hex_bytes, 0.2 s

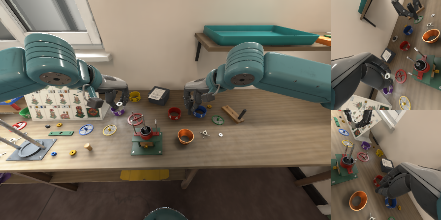R 99 294 315, 0 100 0, -50 0 87, 7, tips 15 33 125, 24 55 126, 6 55 125. L -172 275 306, -17 98 10, -50 0 -87, 14, tips 15 -32 124, 24 -61 126, 6 -62 125. Base. Head 0 45. Camera 523, 0 71 71, 100 0 0

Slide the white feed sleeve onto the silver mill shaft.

800800800800800800FFF80080080080080080080080080090479A77E800800800FFF800800800800800800800800800800800800800800
